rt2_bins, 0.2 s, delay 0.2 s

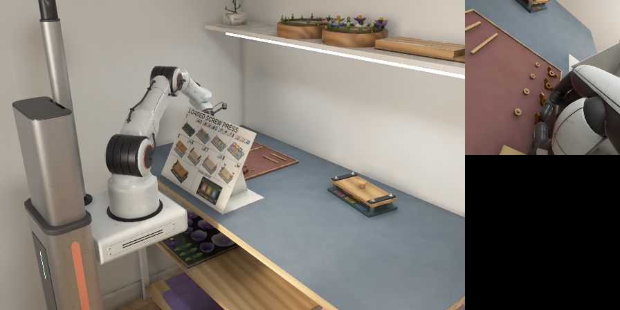R 621 293 14, 0 -3 -100, -12 -99 3, 0, tips 25 51 155, 26 81 157, 9 62 97, -14 57 87, -30 57 79. Base. Camera -478 -1168 799, 57 72 -38, 78 -62 -1

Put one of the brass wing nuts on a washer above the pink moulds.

0 128 128 145 128 128 128 255 128 128 128 128 128 128 128 128 126 128 129 126 128 129 127 128 128 128
